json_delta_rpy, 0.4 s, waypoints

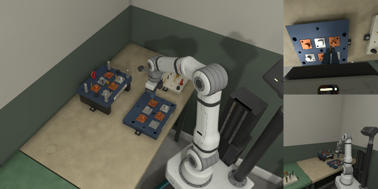R 3 -416 123, 0 0 -100, -93 -38 0, 5. Base. Camera 651 253 1142, -44 -51 -74, -79 61 4

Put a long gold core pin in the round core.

{"arm": {"position": {"x": 91.7, "y": 26.0, "z": -2.1}, "rotation": {"roll": 0.1, "pitch": -0.4, "yaw": 0.0}, "grip": 0.00}, "base": {"forward": -0.1, "left": 0.0, "turn_left": 0.0}}
